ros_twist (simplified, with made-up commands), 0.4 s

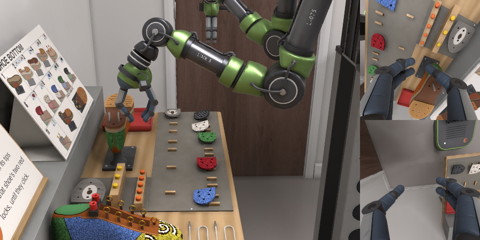R 303 -490 244, 0 0 -100, 3 100 0, 65, tips 0 -41 146, 12 40 146, -12 40 146. L 540 122 188, -3 -2 -100, 96 27 -3, 21, tips 0 20 145, 12 -18 147, -12 -18 147. Base. Camera 424 1307 710, 0 -91 -41, -100 0 -1

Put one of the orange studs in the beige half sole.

right_twist: {linear: {x: 0.000, y: 0.000, z: 0.000}, angular: {x: 0.00, y: 0.00, z: 0.00}}
right_gripper: {position: 0.064}
right_thumb: {thumb_x: 0.000, thumb_y: 0.000, thumb_z: 0.000}
right_index: {index_x: 0.000, index_y: 0.000, index_z: 0.000}
right_middle: {middle_x: 0.000, middle_y: 0.000, middle_z: 0.000}
left_twist: {linear: {x: 0.001, y: 0.033, z: -0.225}, angular: {x: -0.01, y: 0.01, z: 0.15}}
left_gripper: {position: 0.010}
left_thumb: {thumb_x: 0.000, thumb_y: -0.016, thumb_z: -0.005}
left_index: {index_x: 0.000, index_y: 0.017, index_z: -0.005}
left_middle: {middle_x: 0.000, middle_y: 0.016, middle_z: -0.005}
cmd_vel: {linear: {x: 0.000, y: 0.000}, angular: {z: 0.000}}
